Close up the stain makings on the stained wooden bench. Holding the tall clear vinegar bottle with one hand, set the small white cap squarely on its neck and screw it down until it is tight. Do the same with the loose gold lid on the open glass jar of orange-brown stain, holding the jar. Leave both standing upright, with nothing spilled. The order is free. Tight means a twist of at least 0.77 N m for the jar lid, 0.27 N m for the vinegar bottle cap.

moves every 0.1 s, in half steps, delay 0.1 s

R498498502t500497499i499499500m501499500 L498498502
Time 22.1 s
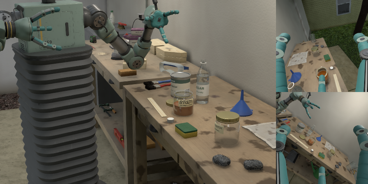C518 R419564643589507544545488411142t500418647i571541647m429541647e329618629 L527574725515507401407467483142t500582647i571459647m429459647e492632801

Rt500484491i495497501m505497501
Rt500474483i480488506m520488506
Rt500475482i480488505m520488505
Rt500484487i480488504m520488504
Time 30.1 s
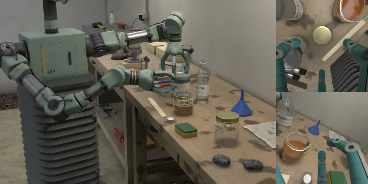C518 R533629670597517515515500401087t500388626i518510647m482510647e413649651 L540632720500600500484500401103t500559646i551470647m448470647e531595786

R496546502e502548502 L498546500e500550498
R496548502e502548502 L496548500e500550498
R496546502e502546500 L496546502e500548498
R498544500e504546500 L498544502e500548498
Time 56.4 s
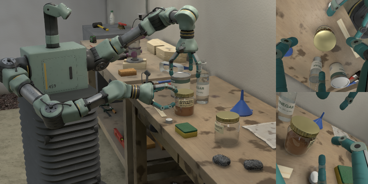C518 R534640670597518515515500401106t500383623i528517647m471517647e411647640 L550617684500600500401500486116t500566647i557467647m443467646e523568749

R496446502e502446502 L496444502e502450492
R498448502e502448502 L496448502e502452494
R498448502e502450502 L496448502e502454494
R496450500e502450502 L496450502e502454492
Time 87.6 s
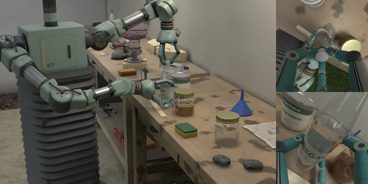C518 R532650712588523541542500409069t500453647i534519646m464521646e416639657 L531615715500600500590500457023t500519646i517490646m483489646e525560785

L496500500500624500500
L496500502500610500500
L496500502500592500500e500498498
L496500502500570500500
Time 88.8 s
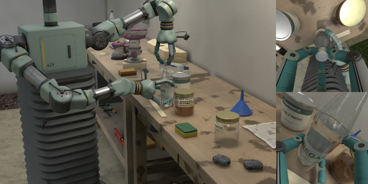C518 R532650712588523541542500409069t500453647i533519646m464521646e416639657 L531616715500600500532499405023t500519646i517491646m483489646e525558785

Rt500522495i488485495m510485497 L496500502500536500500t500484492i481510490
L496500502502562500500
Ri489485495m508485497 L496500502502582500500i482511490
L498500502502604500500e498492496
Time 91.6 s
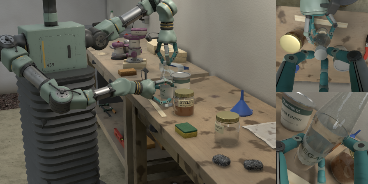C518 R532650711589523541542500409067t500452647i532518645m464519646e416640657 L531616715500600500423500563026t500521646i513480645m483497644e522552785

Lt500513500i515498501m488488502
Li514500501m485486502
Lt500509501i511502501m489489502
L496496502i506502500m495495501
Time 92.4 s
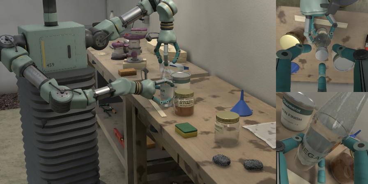C518 R532650712588523541542500409068t500452647i532518645m464519646e417639657 L531615715500600500422500563053t500535647i530482646m470483646e522552785

hold
hold
hold
L496498502500482500500t500494500i496503500m504502500
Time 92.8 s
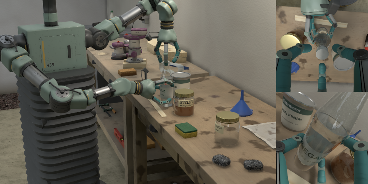C518 R532650712588523541542500409068t500452647i532518645m464519646e417639657 L531615715500600500423500563053t500535647i530483646m470483646e521552785

L496498502500464500500e506510498
L496500500500450500500t500494500i496502500m504502500
L498500500500446500500t500497500i496502500m504502500
L498500500500446500500i498501500m501501500
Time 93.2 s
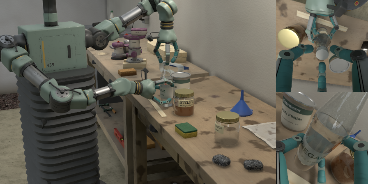C518 R532650712588523541542500409068t500452647i532518646m464519646e417639657 L531615715500600500410500543042t500528647i525485646m474485646e522553785

L498498502500446500500t500494498i494504498m506503498
L496500502500446500500t500498499i498501499m502501499
L496500502500446498500t500495498i494504498m506503498
L496500500500446498500t500503501i502499501m499499501
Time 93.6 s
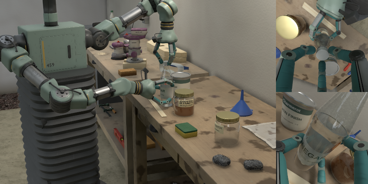C518 R532650712588523541542500409068t500452647i532518646m464519646e417639657 L531616715500600500400500508032t500524645i520488645m478488645e522553785

L498498500500450500500
L498498500500464500500m498499502
hold
hold
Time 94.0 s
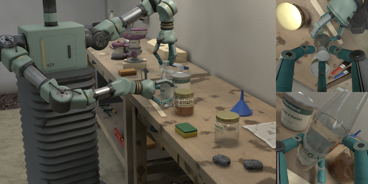C518 R532650712588523541542500409068t500452647i532518646m464519646e417639657 L531616715500600500401500488038t500527647i523487646m476486647e522553785

hold
hold
Lt500495500i496502500m505503500
hold
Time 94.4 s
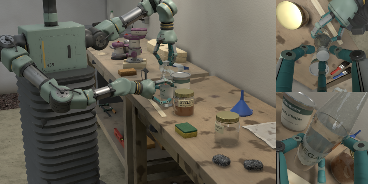C518 R532650712588523541542500409068t500452647i532518646m464519646e417639657 L531616715500600500401500488034t500525647i522487646m478488647e522553785

Lt500495500m505503500
Lt500495500i496502500m505503500
Lt500501500i496502501m505503500
Lt500501500m503502500
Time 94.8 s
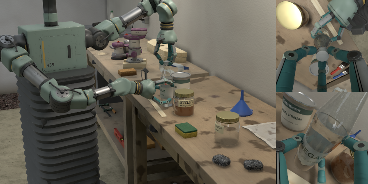C518 R532650712588523541542500409068t500452647i532518646m464519646e417639657 L531616715500600500401500488026t500522647i518489647m482490647e522553785

Li498501500m501500499
Lt500493498i495502497m506503497
Lt500489496i490505494m512507494
hold
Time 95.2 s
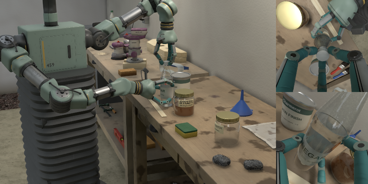C518 R532650712588523541542500409068t500452647i532518646m464519646e417639657 L531616715500600500401500488024t500522647i517490646m483491647e522553785

hold
Li491505496
Lm511506495
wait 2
Rt500525494i489484496m511484496 L496496500500518500500t500488495i486508493m516508492
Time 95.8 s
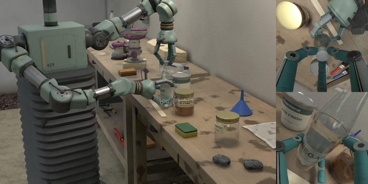C518 R532650712588523541542500409068t500452647i532518646m464519646e417639657 L531616715500600500401500488024t500521647i517490646m484491647e522554785

Rt500526494i489483495 L496496500500536500500t500486494i484509491m518510490e504504498
L498496500500552500500i483509491
L498496500500556500500t500486494i484510491m519509489
L498496500500558500500t500484492i484512490m523509487
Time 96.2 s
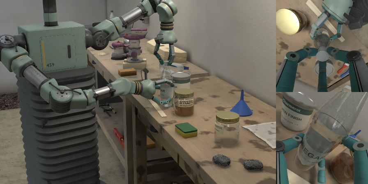C518 R532650711588523541542500409067t500452647i532517646m465519646e416639657 L531616715500600500401500517023t500521646i513488645m482493647e523554785

L496496500500558500500t500482491i484515489m526510485
L496496500500558500500t500480490i483517487m529510483
L496496502500558500500i485519488m530508483
L498496502500558500500i487520488m530506483
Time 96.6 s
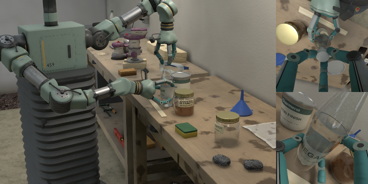C518 R532650711589523540541500409067t500452647i532517646m465519646e416640657 L531616715500600500410500545022t500520646i511485645m482496646e522553784

L498494500500554500500i487523488m531504484
L498494500500538498500
L498494500500522498500i489526488m531500485
Lt499481490i490528487m531499484
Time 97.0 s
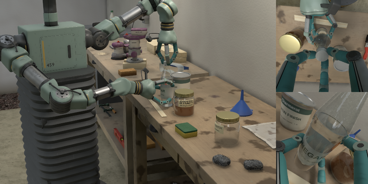C518 R532650711589523540541500409067t500452647i532517646m465519646e416640657 L531616715500600500424500564022t500520646i510484645m482498646e522552784

Lt499481490i491529487m531498484
Lt499481490i491530486m531497484
L496496500t499480490i491531486m532496484
Lt499480490m532495484
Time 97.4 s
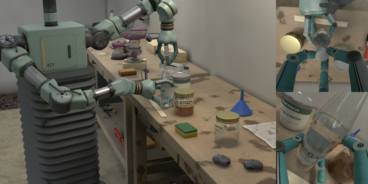C518 R532650711589523539541500409067t500452647i532517646m465519646e416640657 L531616715500600500424500565021t500520646i510484645m483497646e522552784

Lt500509499i505497499m495497499
Lt500507498m490495503
Lt500506497i505497499m488494504
Rt500526493i490484495m509483496 Lt500507500i505496499m488494504
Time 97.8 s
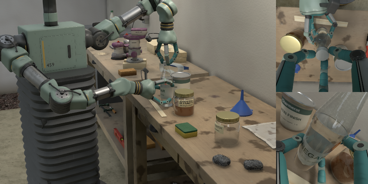C518 R532650711589523540541500409067t500452647i532517646m465519646e416640657 L531616715501600500425500566033t500526644i514482644m476494648e522552784

Lt500503502i508499501m489491503
Li508503502m490489503
Lt500499502i506505503m490488502
Lm489489501
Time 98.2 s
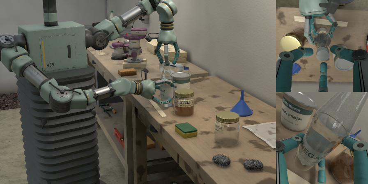C518 R532650712588523541542500409067t500452646i532517646m465519646e416639657 L531616715500600500425500566049t500529646i523483646m464482651e522552784

Li501502501m488491501
Li501501500m488492499
Li501501500m488492499
Lm488492498
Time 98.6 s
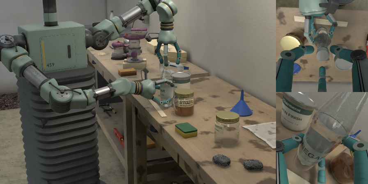C518 R532650712588523541542500409067t500452646i532517646m465519646e416639657 L531616715500600500425500566061t500529647i524485647m449471651e522552784

Lm488492498
Lm487493497
Rt500514498i494493498m506493499 L496490502m487493496
Rt500501500i499500500m501500500 L496478502m488493495e498498500
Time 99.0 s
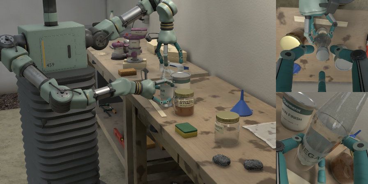C518 R532650712588523541542500409067t500451646i532517646m465519646e416639657 L531616715500600500425500566071t500529647i525486647m436463648e522552784

Rt500499500i501501500m499501500 L498454502498494502500m489493495
Rt500497500i502501500m497501500 L500430502494484504500m492495496
Rt500497500i503501500m496501500 L506412506489468509500
Rt500493500i511505500m489505500 L515410513485450515500m496498499
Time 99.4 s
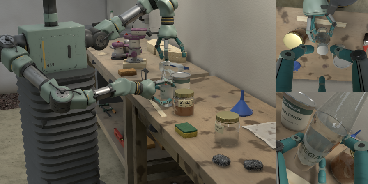C518 R532650711588523541542500409073t500448646i534520646m463521646e416639657 L531606715498600498420500560079t500529647i525486647m425457644e519549786

Rt500486500i519511500m483509500 L530428524483438521500
Rt500490500i516510500m486508500 L544456533482430525500m497499499
R494496500t500496500m492505500 L554486537484430527500m498499499e514556537
R486496497t500502500 L556508537486430529500
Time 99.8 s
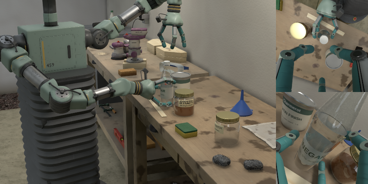C518 R532650712588523541542500409105t500437646i551529647m448529646e416640657 L538597719488598484404492525082t500529647i525486647m422455643e518553792

R467494488 L552522535488430533500
R447490479m500501500 L548528533490430535500
R428488472 L544532531492432537500
R418486469 L542536531494434538500
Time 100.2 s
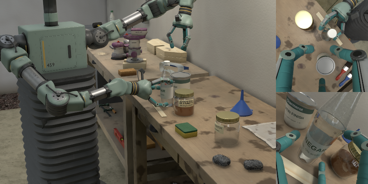C518 R523649708588523541542500409105t500439646i552530646m448530646e410642652 L548602725476592469407470481083t500529647i525486647m421455642e521566798

R412488467 L540540530497436542500
R412486467 L536546528497438544500
R416486469 L532550524499438546500
R424488473 L525556520501440548500
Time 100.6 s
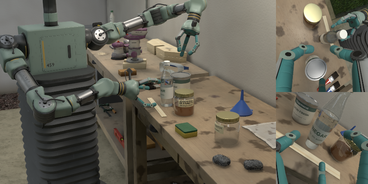C518 R510648703589523541542500409105t500439646i552530646m448530646e398646643 L554609728468585458427449454083t500529647i525486647m421455642e523575801

R439490478e450516477 L517560515503442550500
R457492485 L508568507503444552500
R473494492 L498570498505446554500
L487574489505448556500
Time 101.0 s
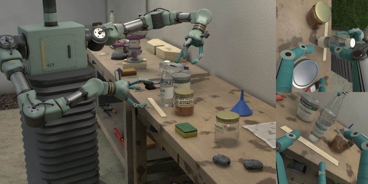C518 R502647699588523541542500409105t500439646i552530646m448530646e391649640 L556620730459574446465433434083t500529647i525486647m421455642e523579803

L477570481507454554500
L470564476507460548500
L470552476506472536500
L475536480503484522500
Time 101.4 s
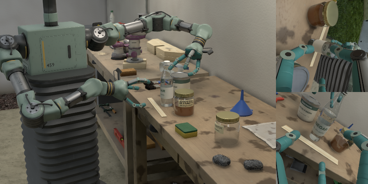C518 R502647699588523541542500409105t500439646i552530646m448530646e390649640 L552632726453563438503431428083t500529647i525486647m421455642e523582803

L481522487
L488508495500498502500
hold
hold
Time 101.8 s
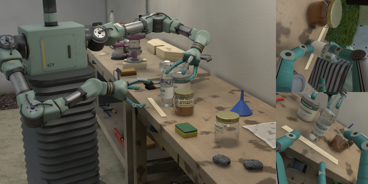C518 R502647699588523541542500409105t500439646i552530646m448530646e390649640 L550635724453562437508432427083t500529647i525486647m421455642e523582803

hold
L492502495
L483506487
L468514474
L458518463
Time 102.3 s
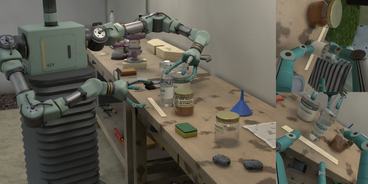C518 R502647699588523541542500409105t500439646i552530646m448530646e390649640 L549636723453562437508432427083t500529647i525486647m421455642e523582803

L451520459
L453518459
L460512466
L468508472
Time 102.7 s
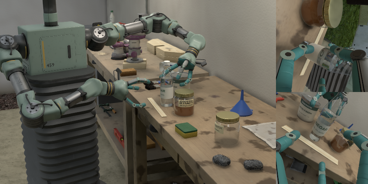C518 R502647699588523541542500409105t500439646i552530646m448530646e391649640 L542639716453562437508432427083t500529647i525486647m421455642e523583802

L475504482
L481502485
L487500491
L492500495
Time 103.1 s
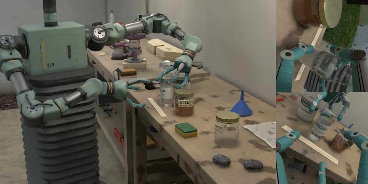C518 R502647699588523541542500409105t500439646i552530646m448530646e391649640 L538641712453562437508432427083t500529647i525486647m421455642e524584802

L494498498
hold
hold
hold
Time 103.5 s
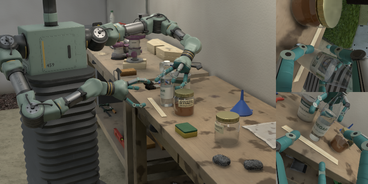C518 R502647699588523541542500409105t500439646i552530646m448530646e391649640 L537641711453562437508432427083t500529647i525486647m421455642e524584802

Lt500486501i492505502m509505504
Lm515508507
Lt500485500i491505501m520511508
Li490506498m520511506
Lm520512504
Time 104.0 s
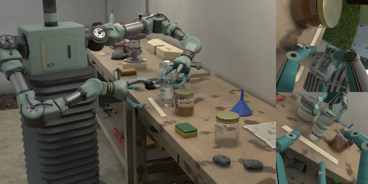C518 R502647699588523541542500409105t500439646i552530646m448530646e391649640 L537641711453562437508432427055t500514647i517490649m437463649e524584802

Lm520512502
Lt500498498i497502499m520512501
Lt500497497i495502498m520512501
Lt500495497i492502498m520512501
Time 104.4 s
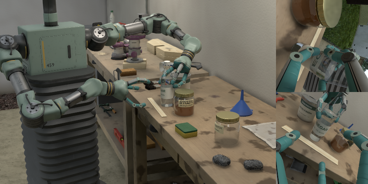C518 R502647699588523541542500409105t500439646i552530646m448530646e391649640 L537641712453562437508432427044t500514647i513494647m446469651e524584802

Lt500493496i489501497m520511501
Lt500490496i487500496
Lt500489496i486499495
hold
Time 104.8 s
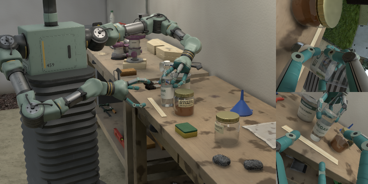C518 R502647699588523541542500409105t500439646i552530646m448530646e391649640 L537641711453562437508432427042t500512646i511494648m445469651e524584802

hold
L498490500
L500482502
L510470503500498500500
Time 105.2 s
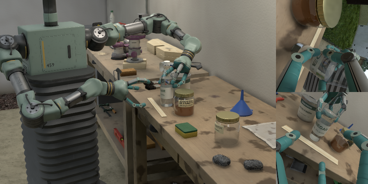C518 R502647699588523541542500409105t500439646i552530646m448530646e391649640 L537641711453562437507432427042t500511646i511493648m445468651e524583802

L524458507500494500500
L545454513500490500500
L567456520500484500500
L586466527500476502500
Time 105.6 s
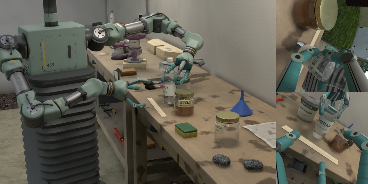C518 R502647699588523541542500409105t500439646i552530646m448530646e390649640 L543635713455562436510432427042t500510646i511492648m446466651e523583802

L598478528500470502500
L602488530500466502500
L602496530500464500500
L598504530500466500500
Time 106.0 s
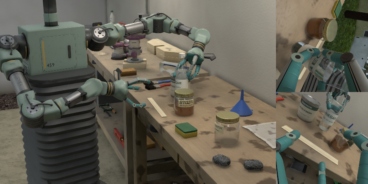C518 R502647699588523541542500409105t500439646i552530646m448530646e390649640 L563633717468562428525432431042t500509646i511492648m446465651e524584801

L592510528500470500500
L576520523500478500500
L559524516500486500500
L535526510500492500500
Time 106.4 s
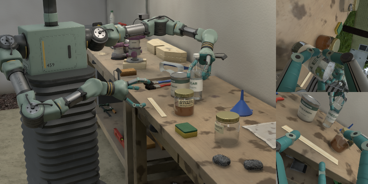C518 R502647699588523541542500409105t500439646i552530646m448530646e390649640 L578637721479562424534432435042t500509646i511492648m446465651e527589797

L516520507
L504514506
L498508504
L496502502
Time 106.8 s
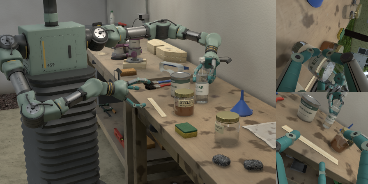C518 R502647699588523541542500409105t500439646i552530646m448530646e390649640 L581640722481562424535432436042t500509646i511492648m446466651e528591795

L496502500
hold
hold
hold
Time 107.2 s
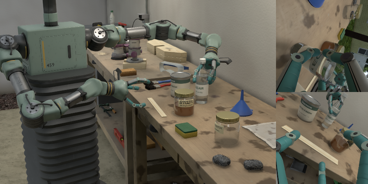C518 R502647699588523541542500409105t500439646i552530646m448530646e390649640 L581641722481562424535432436042t500510646i511492648m445468651e528592795

Lt500511500i509495500m494496499
Lt500510497i508495499m491494498
Lt500510497i508495499m488493497
L496500500t500513499i510494500m487492496
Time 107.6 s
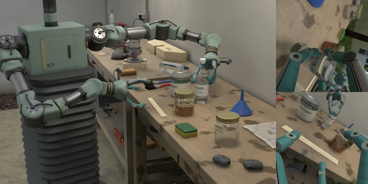C518 R502647699588523541542500409105t500439646i552530646m448530646e390649640 L581641722481562424535432436056t500518645i516489647m439464650e528592795

Lt500508502i506497500m486492494
Li504499500m487493494
Lt500500502
L494496502
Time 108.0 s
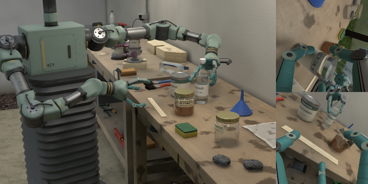C518 R502647699588523541542500409105t500439646i552530646m448530646e390649640 L581641722481562424535432436079t500527646i523486647m423455644e528592795

hold
Lm500500499
hold
hold
